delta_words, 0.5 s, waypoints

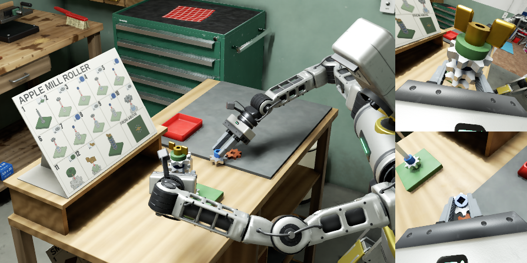R 66 961 1596, -68 64 -35, -45 0 89, 29. L -50 814 1234, 14 31 94, 99 0 -15, 57. Base. Camera 1008, 0 49 87, 100 1 0

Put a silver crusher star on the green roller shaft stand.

R right 2 down 6 tipaway 0 close 15 L up 2 close 14 B500500500
